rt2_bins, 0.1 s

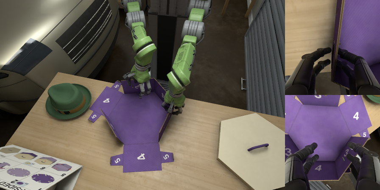R 574 -22 163, 12 -16 -98, -62 -79 5, 79, tips 19 -47 147, 18 47 147, -18 47 147, -18 -48 147. L 606 168 86, 0 -1 -100, -14 -99 1, 9, tips 18 14 146, 18 -11 146, -18 -12 146, -18 12 146. Base. Camera 1042 181 868, -52 -20 -83, -27 96 -6

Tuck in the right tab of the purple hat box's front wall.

0 122 130 128 129 130 115 95 128 128 128 128 128 128 128 128 128 128 128 128 128 128 128 128 128 128 255 128 116 122 128 144 117 128 143 117 128 113 117 128 128 128
